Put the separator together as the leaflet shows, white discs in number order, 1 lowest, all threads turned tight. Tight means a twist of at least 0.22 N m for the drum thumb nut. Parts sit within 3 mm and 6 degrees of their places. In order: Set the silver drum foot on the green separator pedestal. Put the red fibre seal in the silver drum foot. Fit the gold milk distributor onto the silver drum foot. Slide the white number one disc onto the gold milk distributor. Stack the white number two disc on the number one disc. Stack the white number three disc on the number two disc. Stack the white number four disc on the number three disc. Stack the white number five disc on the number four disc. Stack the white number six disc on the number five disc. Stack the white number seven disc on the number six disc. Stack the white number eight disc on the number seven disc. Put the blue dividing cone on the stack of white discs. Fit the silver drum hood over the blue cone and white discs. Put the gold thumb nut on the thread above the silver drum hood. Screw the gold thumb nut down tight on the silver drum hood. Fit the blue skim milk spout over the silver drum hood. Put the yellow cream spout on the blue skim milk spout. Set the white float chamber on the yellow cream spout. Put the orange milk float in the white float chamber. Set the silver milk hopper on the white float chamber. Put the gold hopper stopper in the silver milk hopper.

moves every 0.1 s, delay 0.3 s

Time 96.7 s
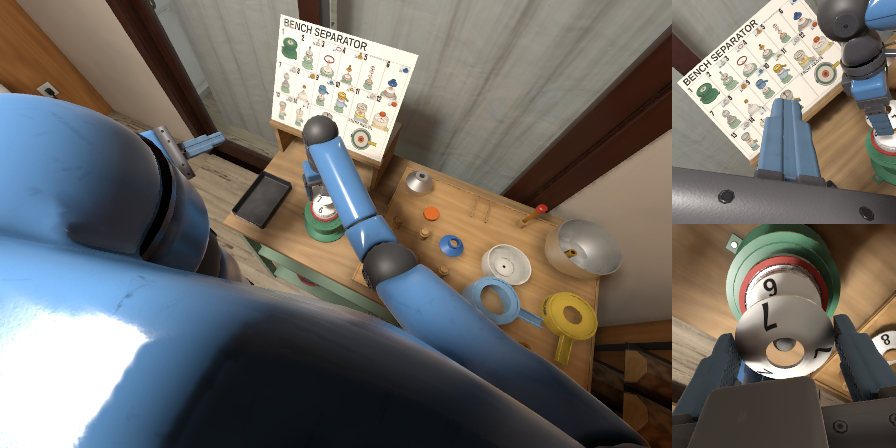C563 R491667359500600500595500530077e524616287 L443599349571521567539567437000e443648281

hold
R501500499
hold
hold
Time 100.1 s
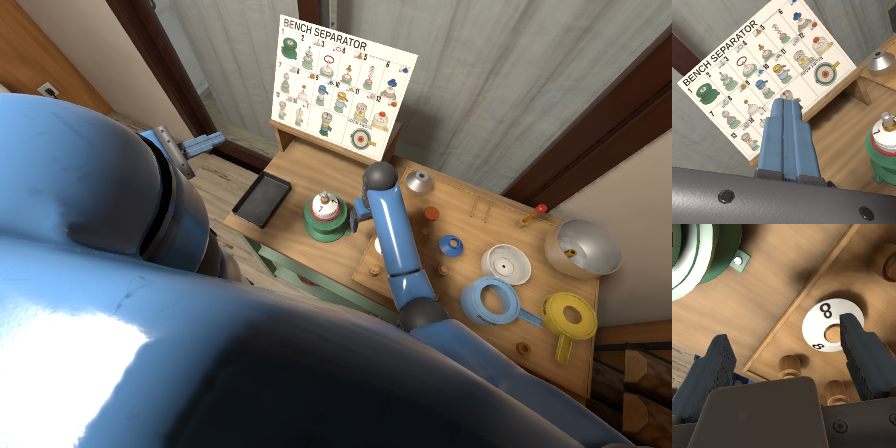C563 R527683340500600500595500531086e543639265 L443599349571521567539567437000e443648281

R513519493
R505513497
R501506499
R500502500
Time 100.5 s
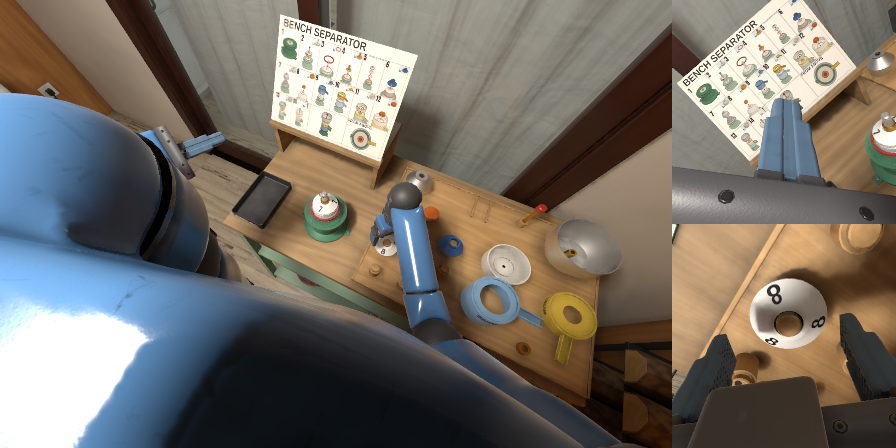C563 R541693334500600499595500531086e549644256 L443599349571521567539567437000e443648281

hold
hold
R500502500
R500507500
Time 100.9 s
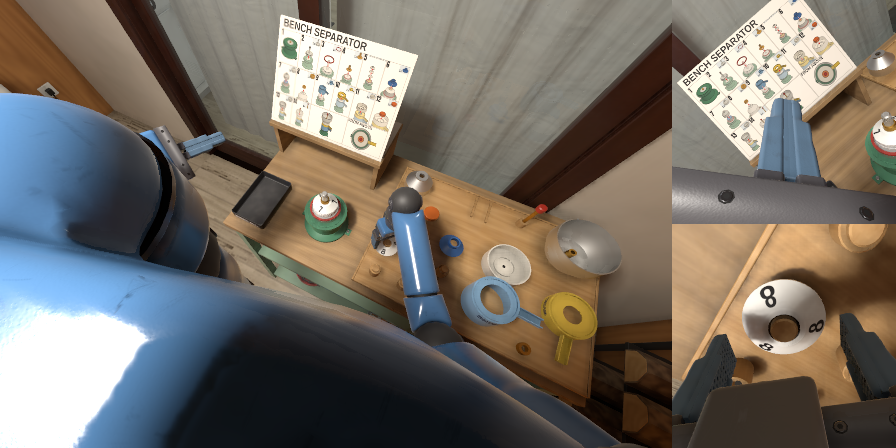C563 R541695334500600499595500531086e550644255 L443599349571521567539567437000e443648281

R500512500
R500515500
R500515500
R500513499501500500488
R500507500
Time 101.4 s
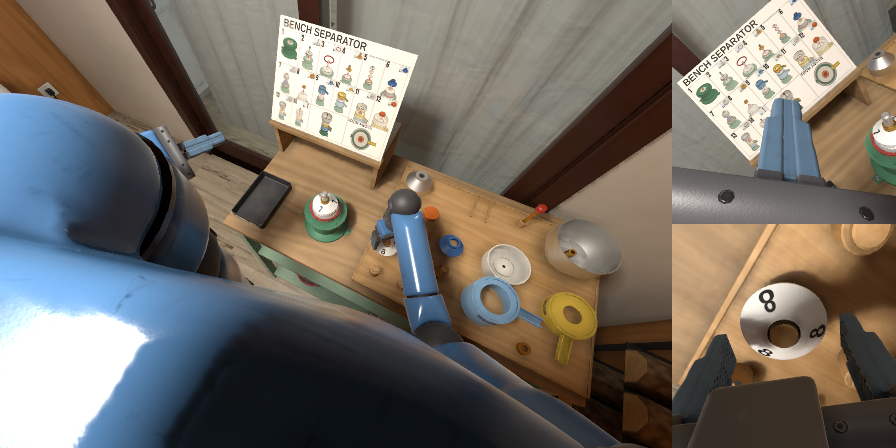C563 R541698334500600499595500531086e550644255 L443599349571521567539567437000e443648281

R500503500
R500501500
hold
hold
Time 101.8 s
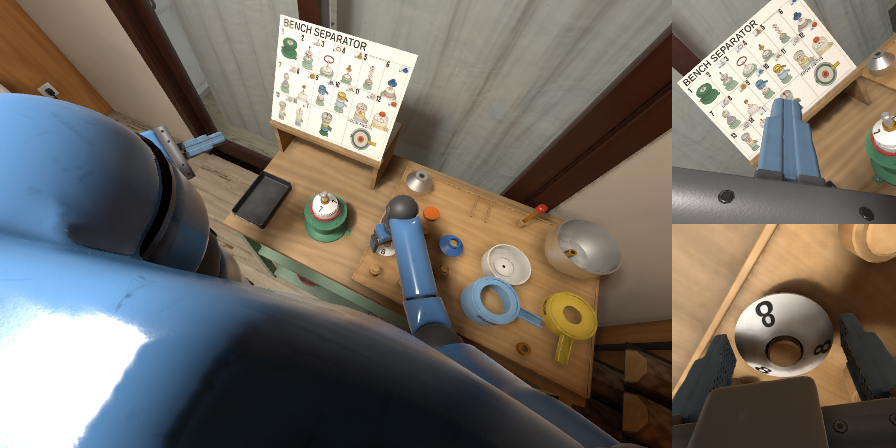C563 R541704334500600500595500531086e550644254 L443599349571521567539567437000e443648281

hold
R500500500500500500496
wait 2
R500491500
R499481500
R495468503
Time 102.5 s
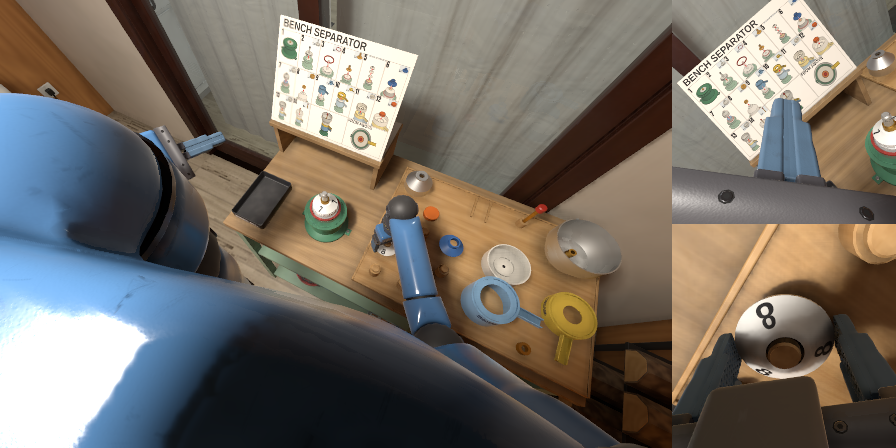C563 R541704334500600500595500531077e550644254 L443599349571521567539567437000e443648281

R489458506
R481455512
R473458518
R467461522
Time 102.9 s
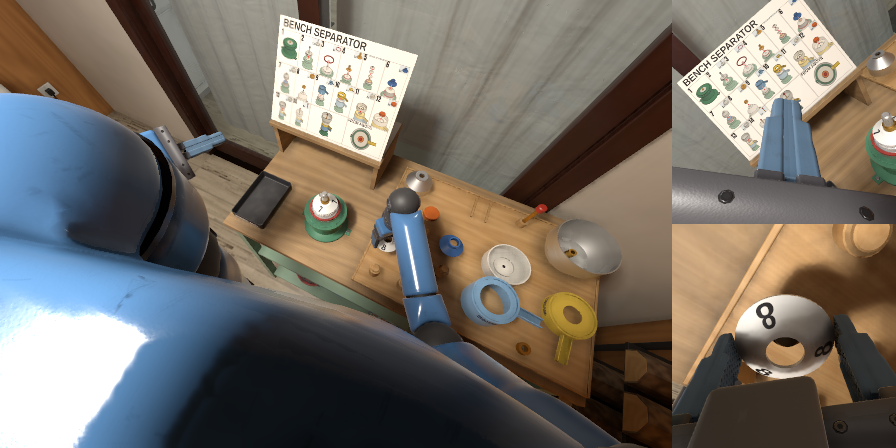C563 R540694335500600501595500531077e550644255 L443599349571521567539567437000e443648281

R464465522
R462468523
R460470523
R457472522
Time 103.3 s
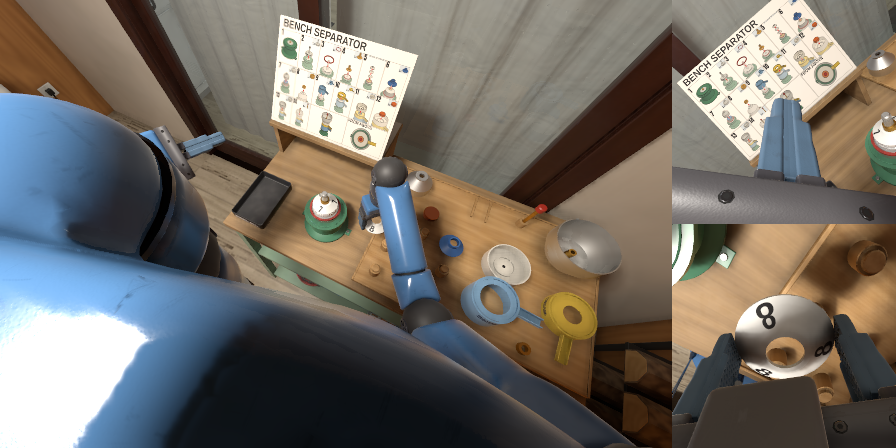C563 R527676343501600500595499531077e545639266 L443599349571521567539567437000e443648281

R456476521
R456482518
R459490515
R468502510500500500500
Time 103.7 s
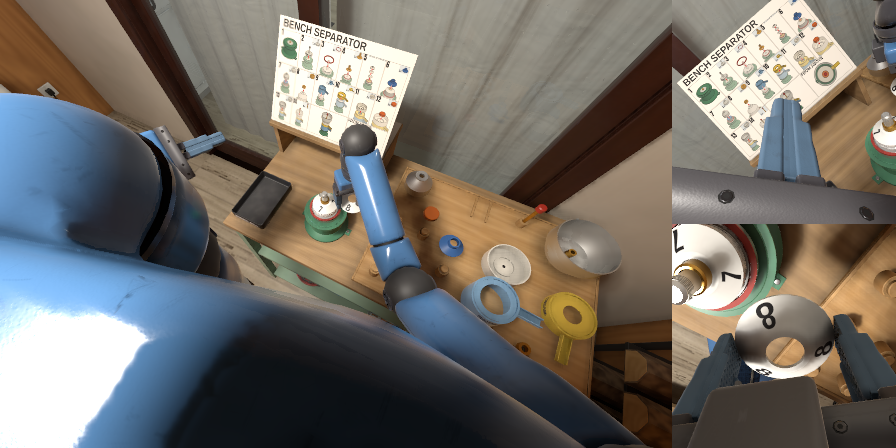C563 R509663353501600500595499531077e535628279 L443599349571521567539567437000e443648281

R479512505
R489523502
R496530501
R499526500
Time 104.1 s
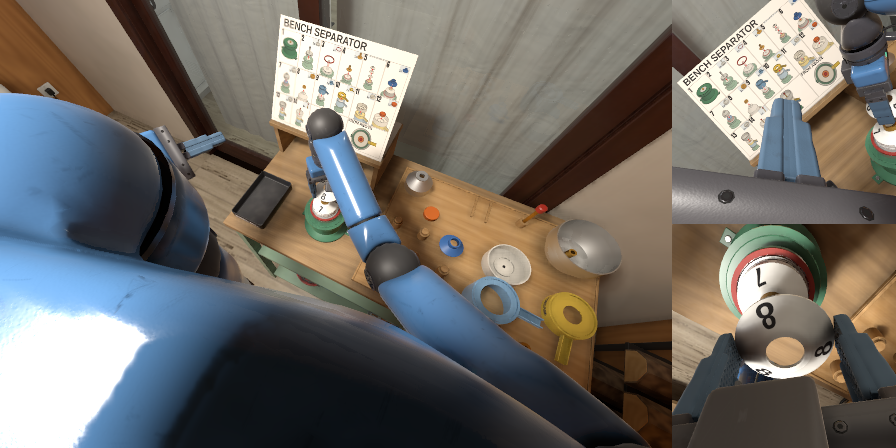C563 R493661358501600499595499531077e526617287 L443599349571521567539567437000e443648281

R500517500
R500508500
hold
hold
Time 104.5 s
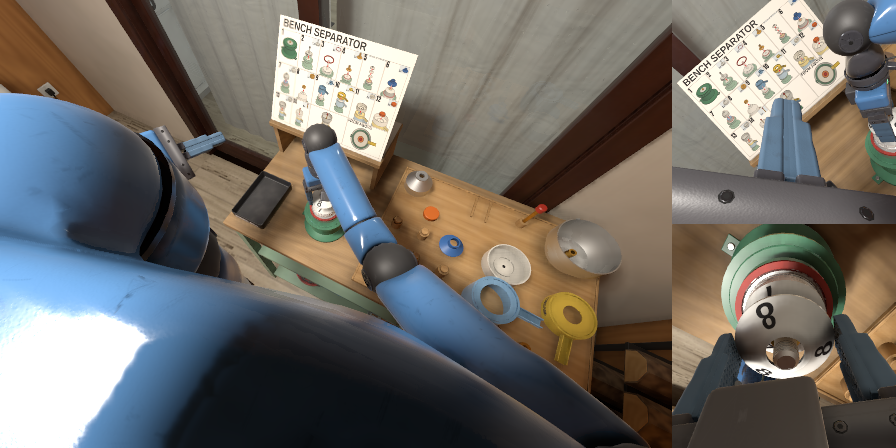C563 R491672359501600500595499531077e524617287 L443599349571521567539567437000e443648281

R501502499
R501505499
R501510499
R500512499500501500510
R500510500500501501509
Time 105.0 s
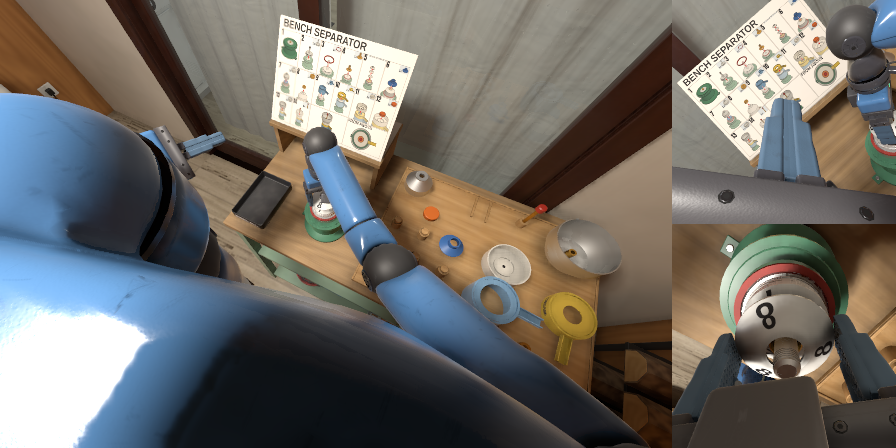C563 R491674359501600500595499531077e524617286 L443599349571521567539567437000e443648281

R500505500
hold
hold
hold
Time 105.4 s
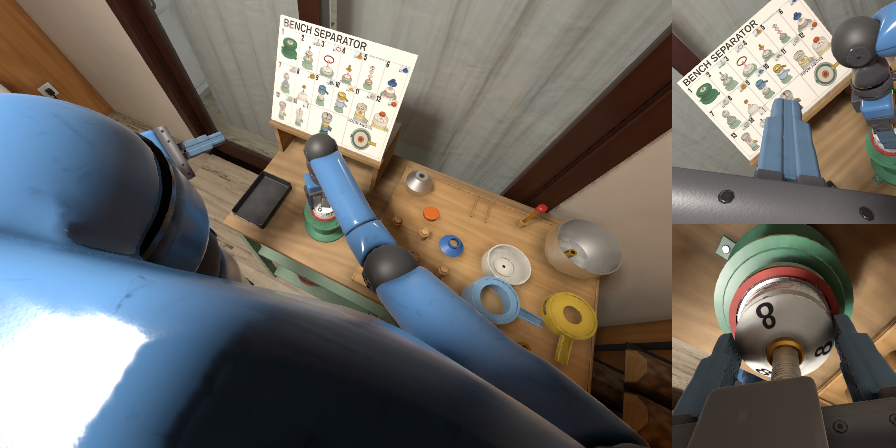C563 R491678358500600499595500530077e524617286 L443599349571521567539567437000e443648281

R500491500
R500481500500500500470
R502468499501500500500
R506459497502500501500
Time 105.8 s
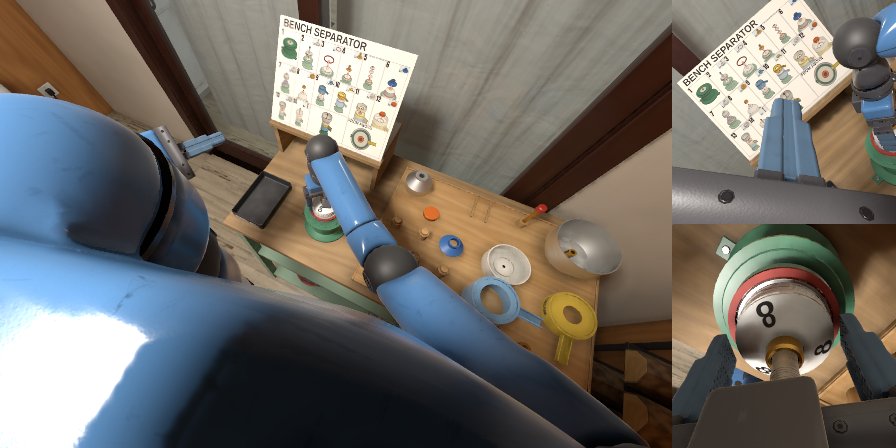C563 R491678358500600499595500530086e525618286 L443599349571521567539567437000e443648281

R513463494503500501500
R522473491504500501500
R533485488505500501500
R542496485504499501500
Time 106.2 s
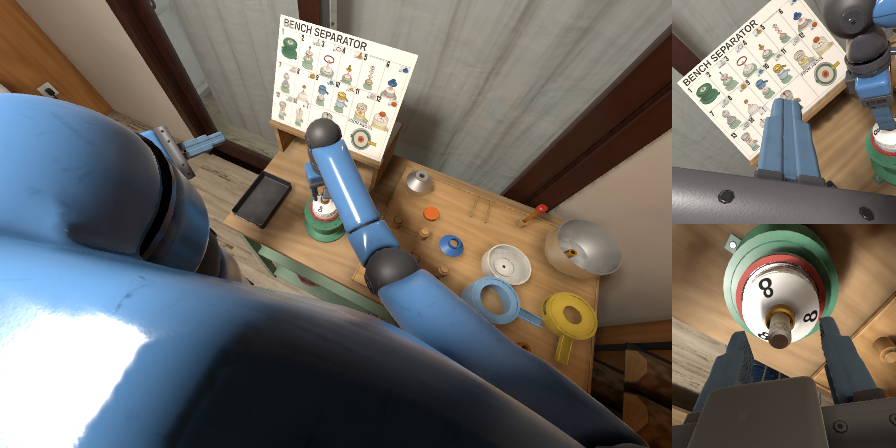C563 R493663358499600502595500530056e526619285 L443599349571521567539567437000e443648281

R548506484503500501500
R551512486503500500500
R551516487
R550517488500500498500
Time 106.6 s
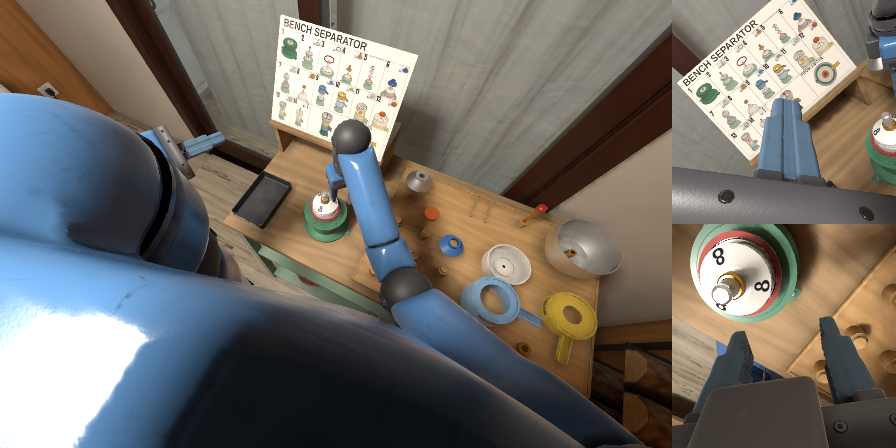C563 R508658352497600509595500531056e533628278 L443599349571521567539567437000e443648281

R550518489498500498500
R551518489498500498500
R552518489497500498500
R551518490497500498500
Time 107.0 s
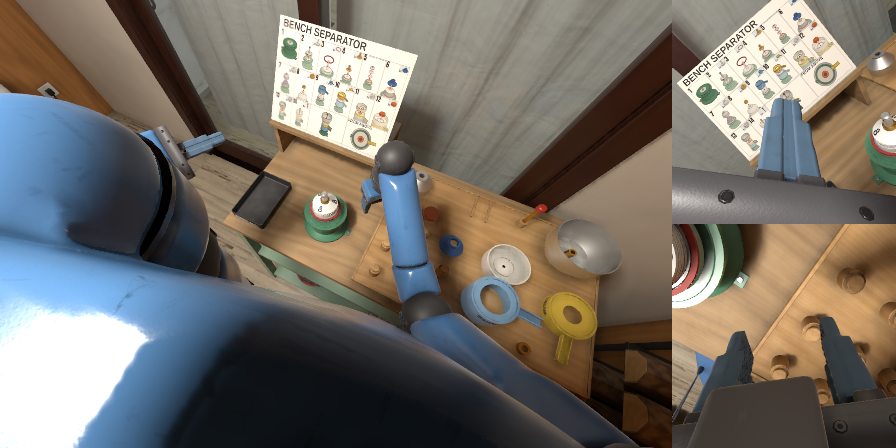C563 R531665347498599511595499530056e544637269 L443599349571521567539567437000e443648281

R551517490496500499500
R551516490496500499500
R551516490497500499500
R551516490497500499500
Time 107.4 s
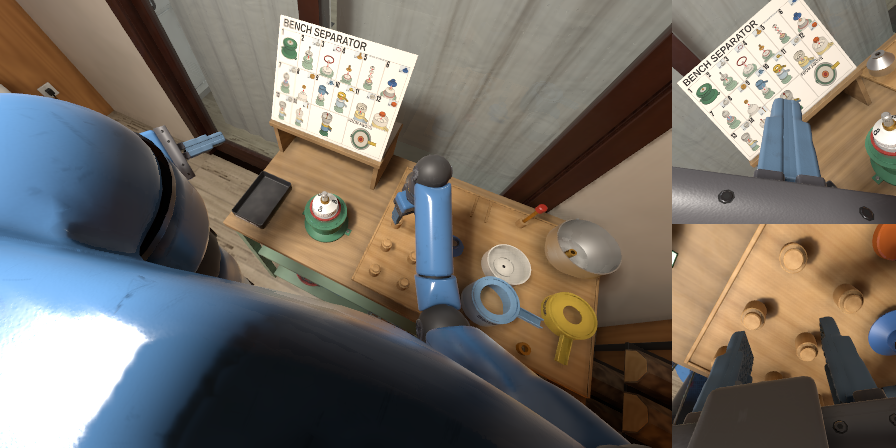C563 R553673342500600506595498531056e552640263 L443599349571521567539567437000e443648281

R551515489497500500500
R550515489498500500500
R543517490
R534517492
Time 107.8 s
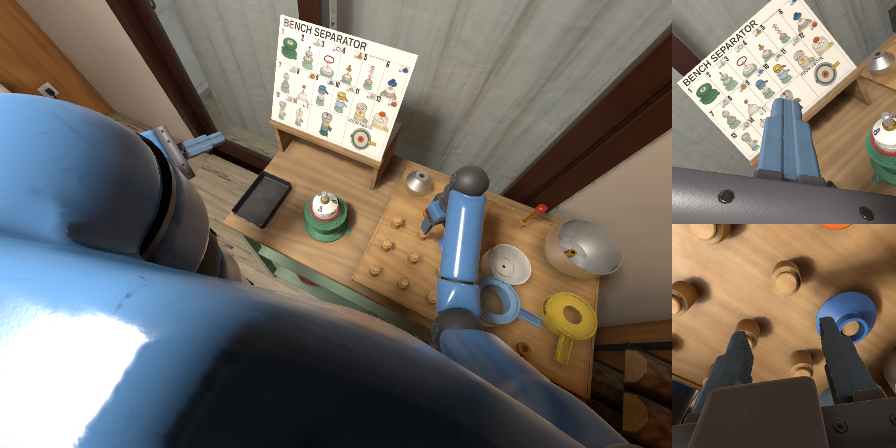C563 R576680338500600501595500531056e560641261 L443599349571521567539567437000e443648281

R520515494
R509512497
R502507499
hold
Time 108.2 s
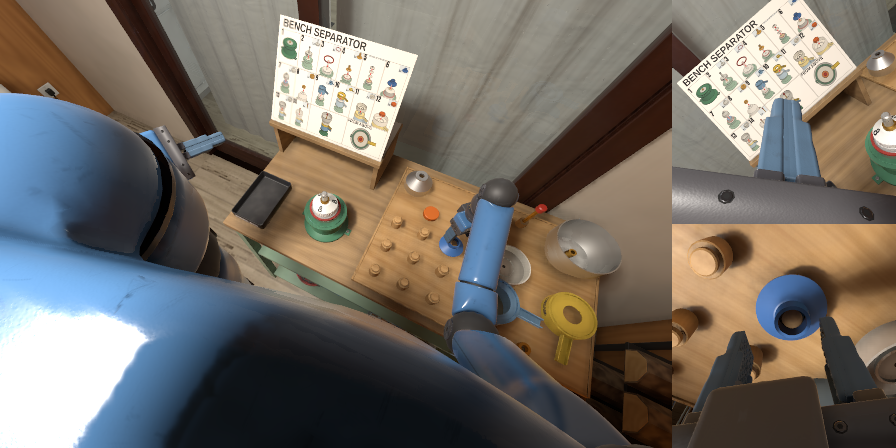C563 R593688334500600500595500531056e566641260 L443599349571521567539567437000e443648281

hold
hold
R500502499
R500506499499501500500
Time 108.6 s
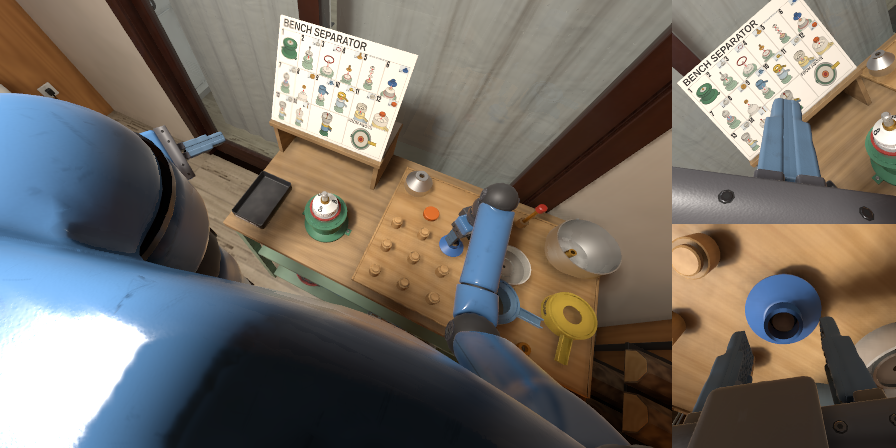C563 R595690333500600500595500531056e567641259 L443599349571521567539567437000e443648281

R500510499
R500512500500500500500
R500514500
R500514500500500500474
R500509500
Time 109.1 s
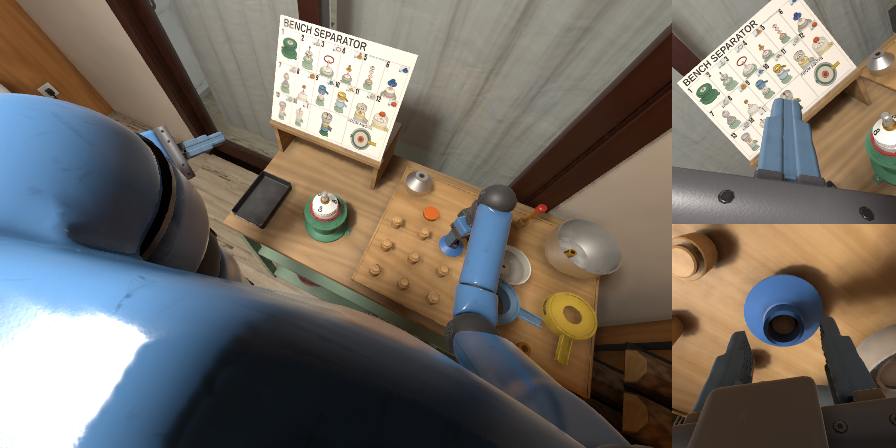C563 R594693333500600499595500530056e567641259 L443599349571521567539567437000e443648281

R500504500
hold
hold
hold
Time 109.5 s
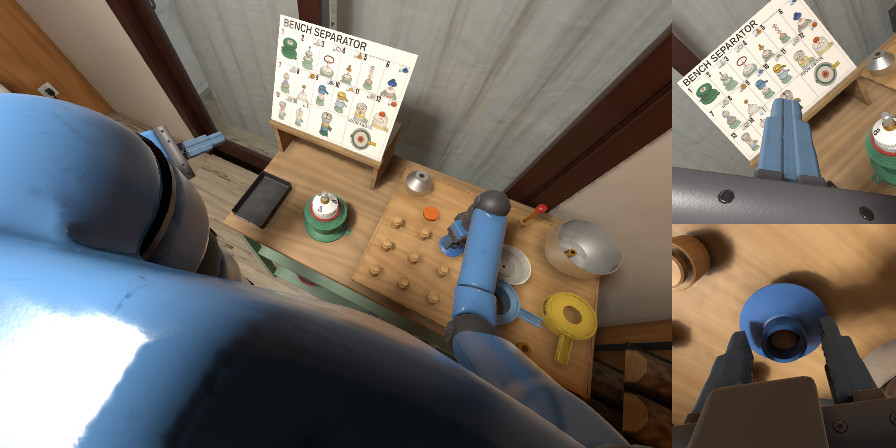C563 R594699333500600499595500530056e567642259 L443599349571521567539567437000e443648281

hold
hold
R500499500500500500497
hold
hold
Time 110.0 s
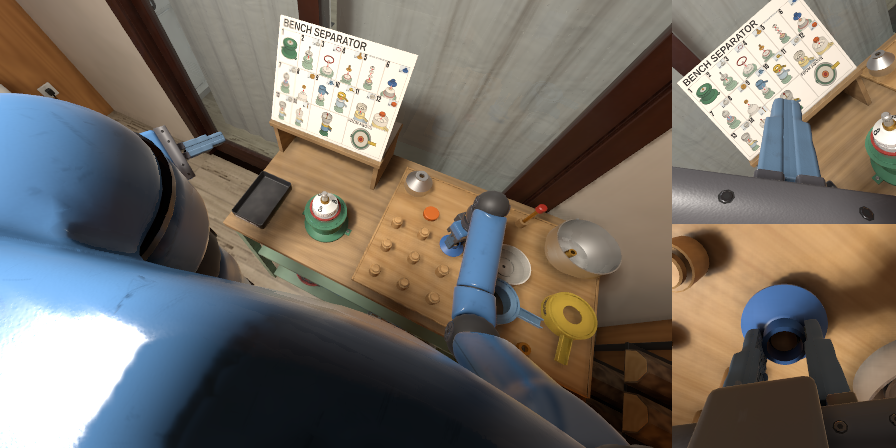C563 R594699333500600499595500530033e567642258 L443599349571521567539567437000e443648281

R500500500
R500496500
R500487500
R498478501
R494471502
R484468505501500500500
R471467510
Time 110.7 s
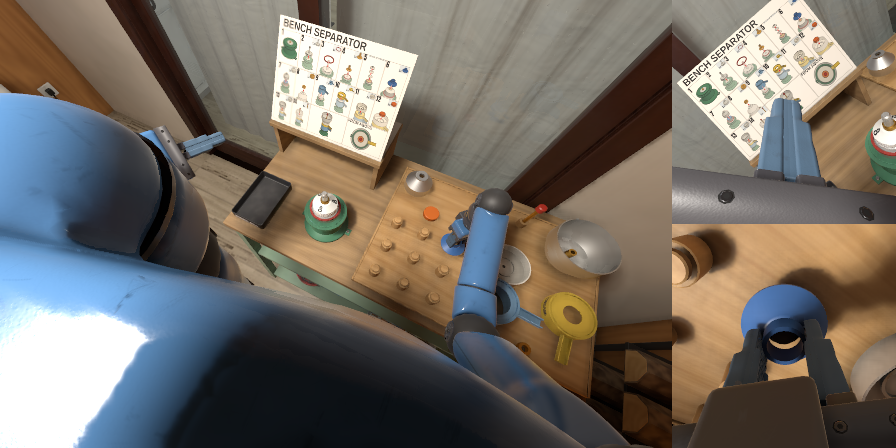C563 R594695333500600499595500530033e567642259 L443599349571521567539567437000e443648281

R462470514502500499500
R457473516503500499500
R454476516503500500500
R453479517504500501500
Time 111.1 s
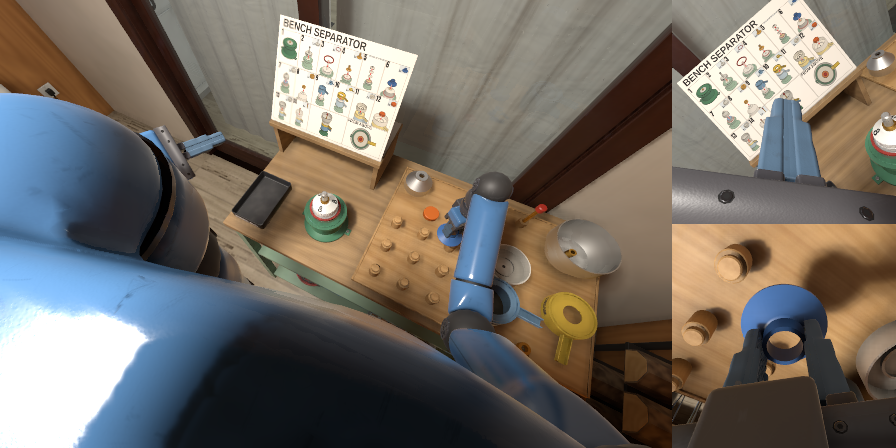C563 R585681337501600501595499530033e565641261 L443599349571521567539567437000e443648281

R452481517504500501500
R451482515503500501500
R450483515503500501500
R450484515503500502500
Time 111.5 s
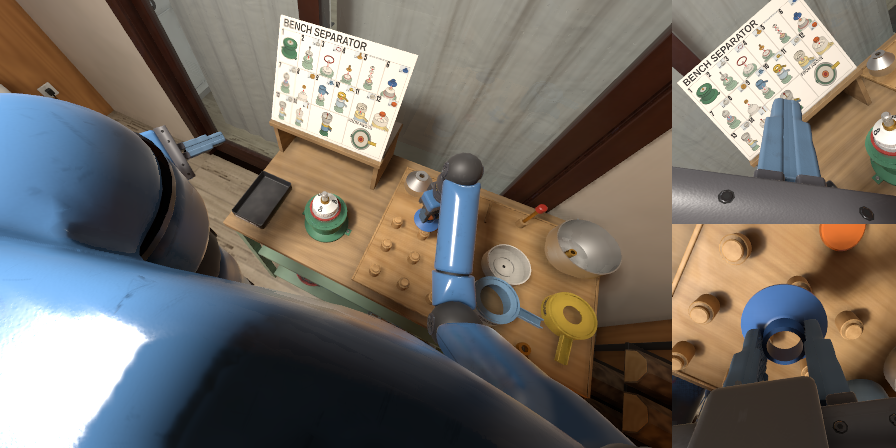C563 R565671344501600506595497530033e558640264 L443599349571521567539567437000e443648281

R450485515
R450485513501499502500
R450486512500499502500
R449487511499500501500
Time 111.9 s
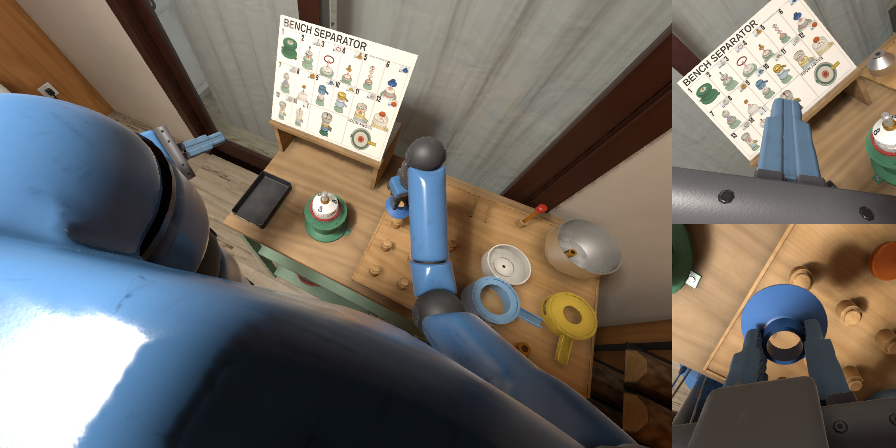C563 R543664350500599511595497530033e550637270 L443599349571521567539567437000e443648281

R448487510498500501500
R448489509496500501500
R449492507495500500500
R450496505494500499500
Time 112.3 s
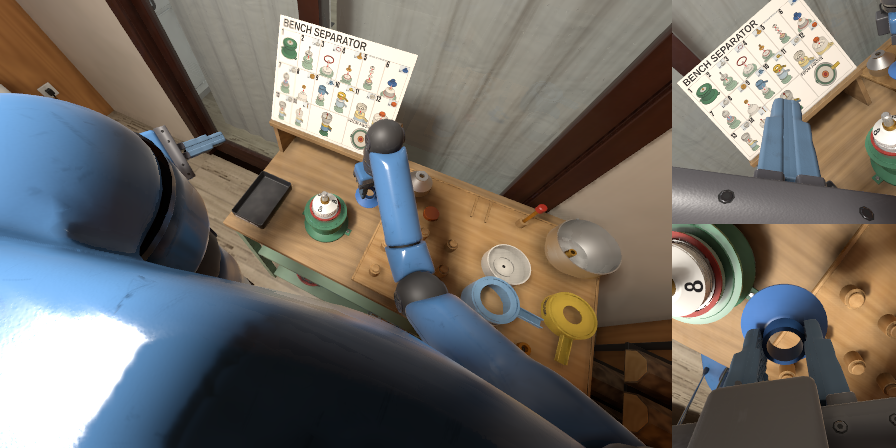C563 R520658356498600509595499530033e541631277 L443599349571521567539567437000e443648281

R458502503494500498500
R469508501496500499500
R482517500
R492525500500500500500
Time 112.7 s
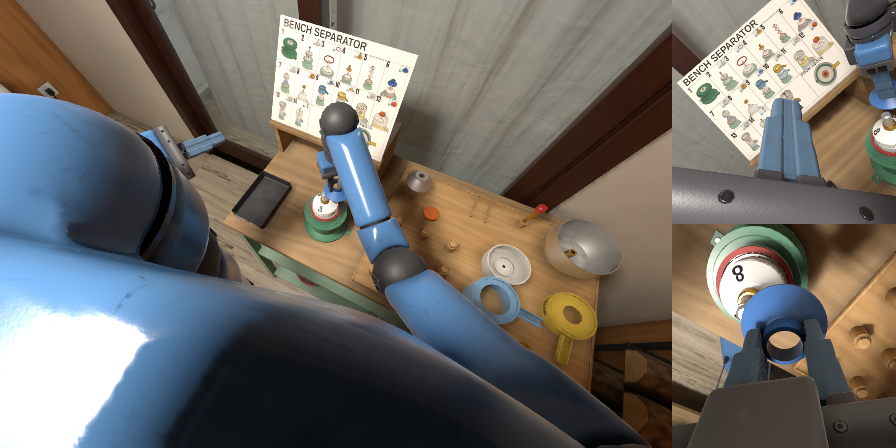C563 R498655358499600501595500530033e529620286 L443599349571521567539567437000e443648281

R498525500
R500519500
R500511500
hold
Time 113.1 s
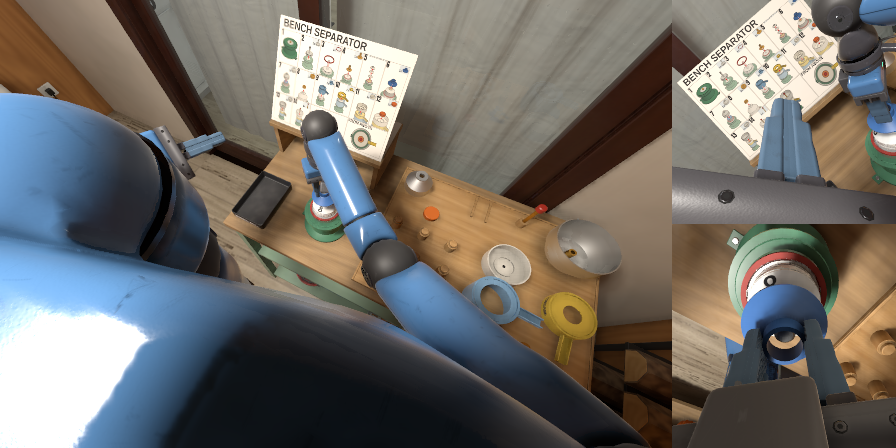C563 R491663359501600498595500530033e524615288 L443599349571521567539567437000e443648281

hold
hold
hold
R501502500
R501505499500499501500
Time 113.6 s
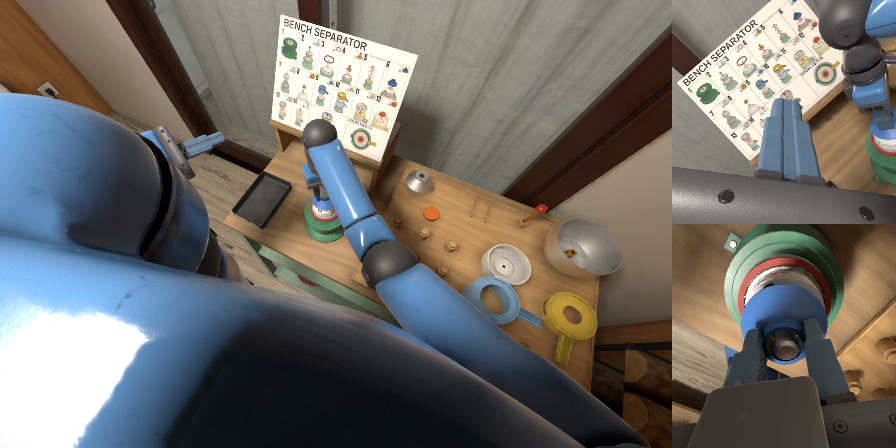C563 R491668359501600499595500530033e524616287 L443599349571521567539567437000e443648281

R501509499
R501511499500500500517
R500508500
R500504500
hold
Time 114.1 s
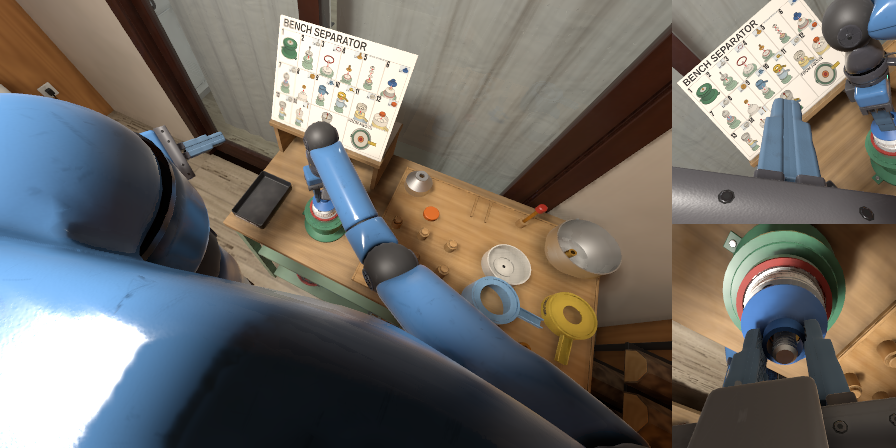C563 R491670358500600498595501531033e525617287 L443599349571521567539567437000e443648281

hold
hold
hold
hold
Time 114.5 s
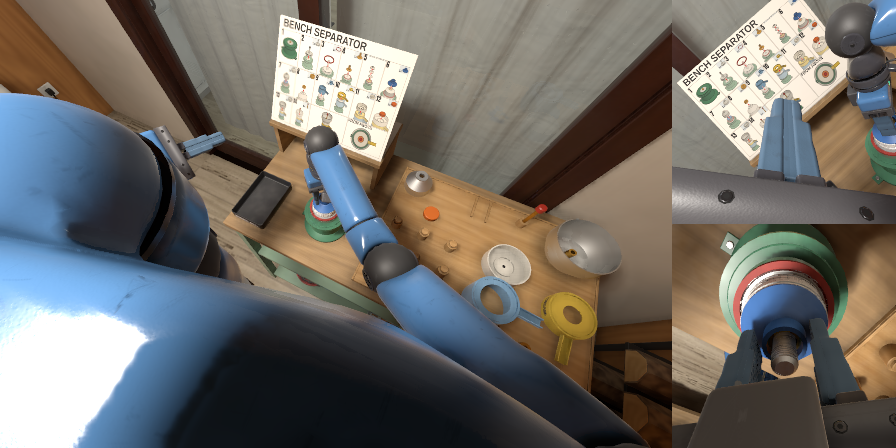C563 R491673358500600498595500531041e525617287 L443599349571521567539567437000e443648281

hold
R500491500500500500512
R501481500
R505469503500501500500
R511461507501502500500
R521461514502503500500
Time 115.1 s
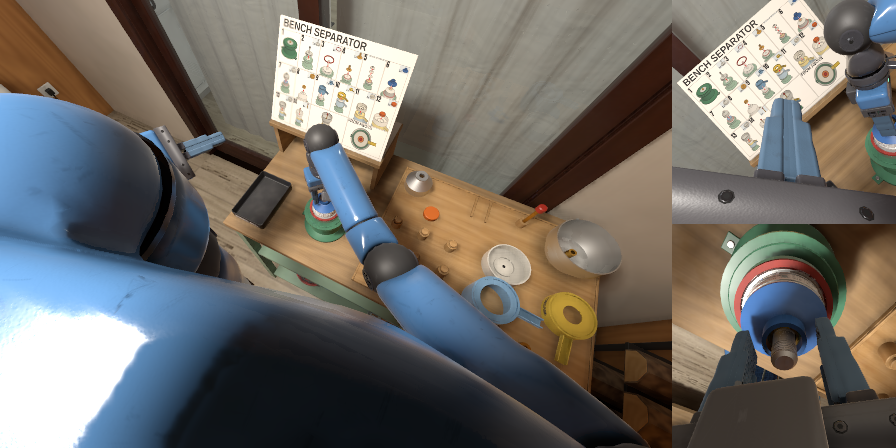C563 R492670359500600499595500531050e525617287 L443599349571521567539567437000e443648281

R531467519503504500500
R541475522503504500500
R546482523503504500500
R548486524503505500500
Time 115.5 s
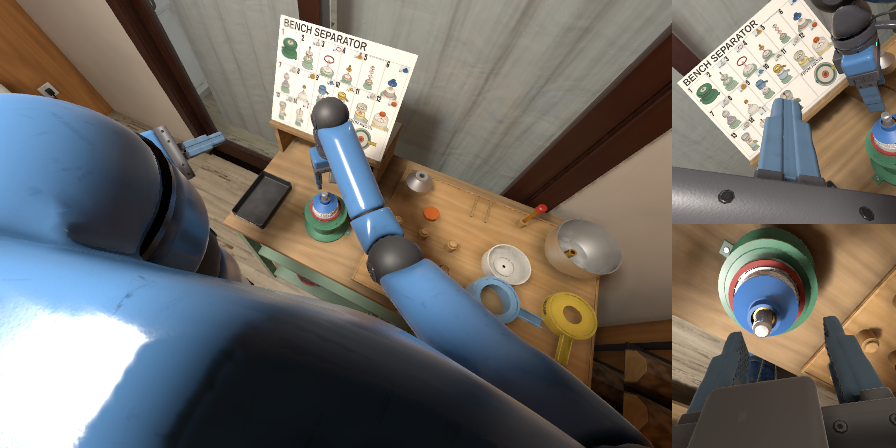C563 R499654363500600501596500527062e526615290 L443599349571521567539567437000e443648281

R549489523503505500500
R550492521503504500500
R551493520503504501500
R552494520503505501500
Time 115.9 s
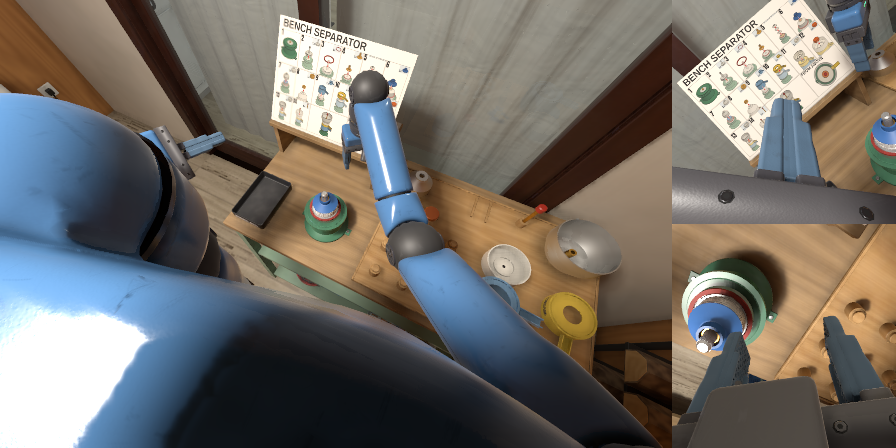C563 R519647373500600506598499520062e535611295 L443599349571521567539567437000e443648281

R552494520504505500500
R552494519504504500500
R551495519503504500500
R550495519503504500500
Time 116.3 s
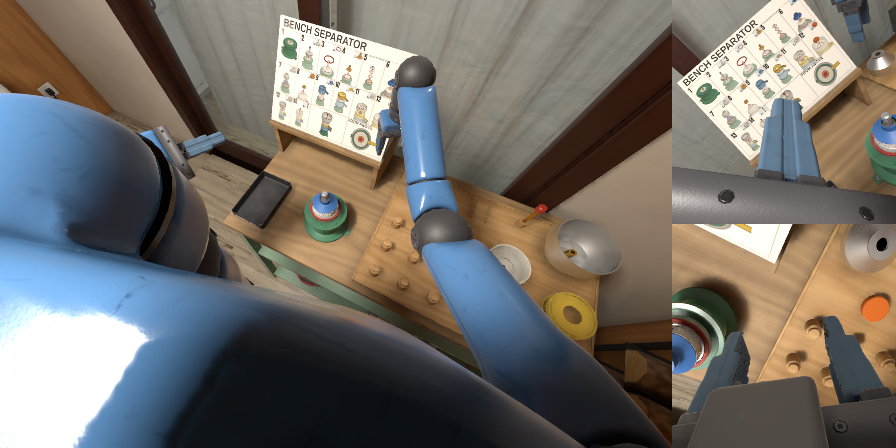C563 R541644382499599510599500514062e546608299 L443599349571521567539567437000e443648281

R549497518503504501500
R542501515503503501500
R532505512502502500500
R518509507
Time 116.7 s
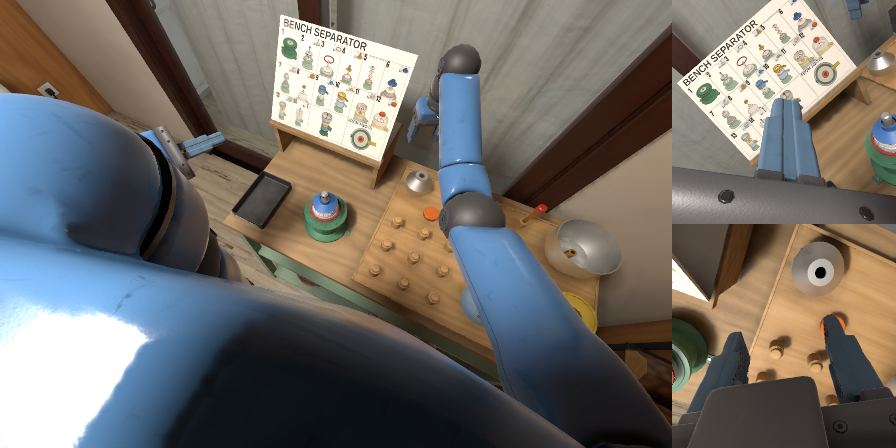C563 R564642391499599515600500508062e558601303 L443599349571521567539567437000e443648281

R508509503
R502506501
hold
hold
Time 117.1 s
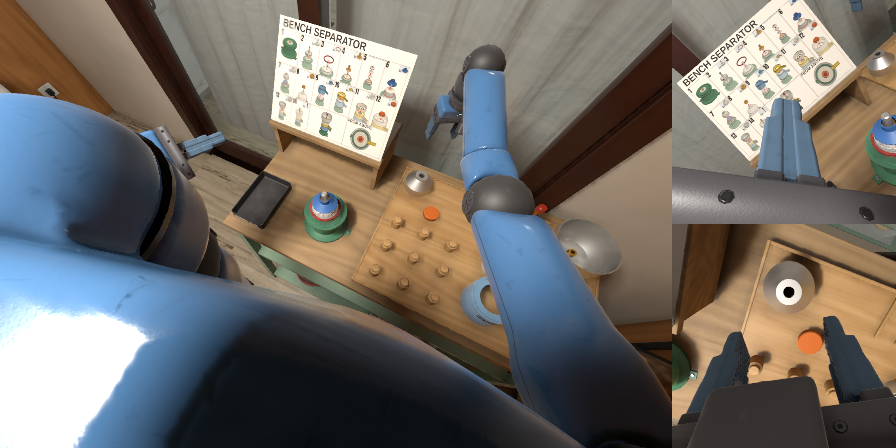C563 R575645395499599516600500505062e565593306 L443599349571521567539567437000e443648281

hold
R500500500
R500503500e500505500 L500503500e500504500
R500509500e500511500 L500509500e500510500
R500515500e500517500 L500515500500500499500e500516500
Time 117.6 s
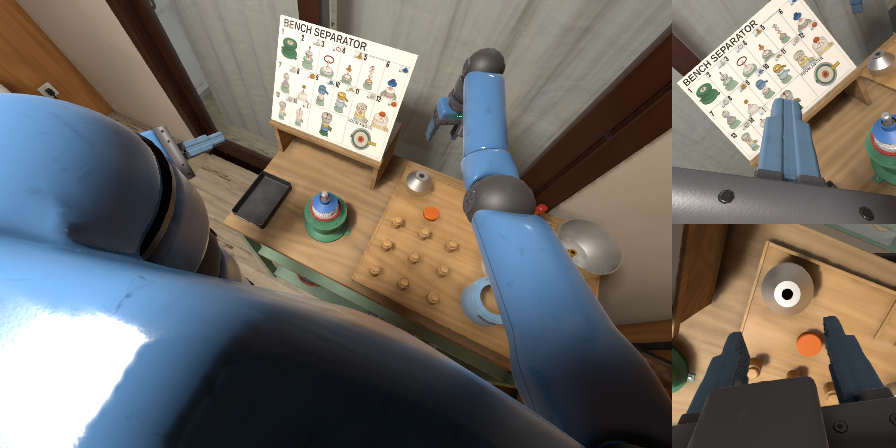C563 R576646395499599517600500505062e565593306 L443599349571521567539567437000e443648281

R500520500e500520500 L500520500e501520499
R500525500e500522500 L500524500e503522498
R500526500e500522500 L500525500e504522497
R500522500e500522500 L500523500e502521499
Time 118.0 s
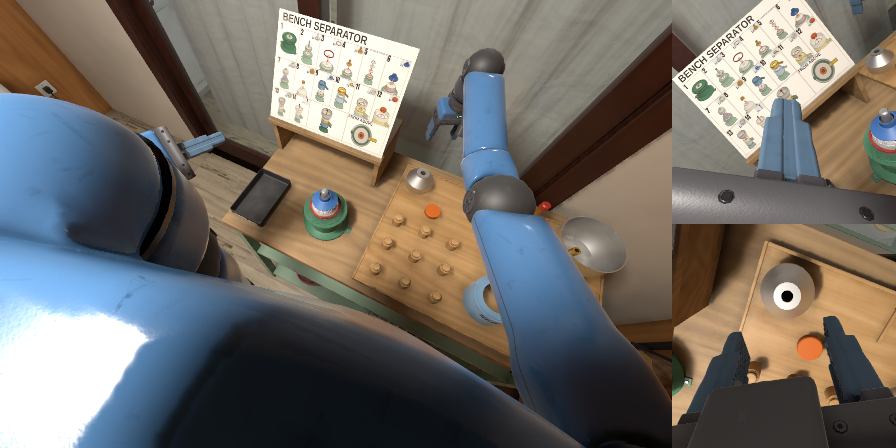C563 R576646395499599517600500505062e565591306 L443599349571521567539567437000e443647281

R500521500e500522500 L500522499e501521500
R500521500e500522500 L500521499e500521500
R500520500e500522500 L500520500e499521500
R500519500e500522500 L500520500e499521501
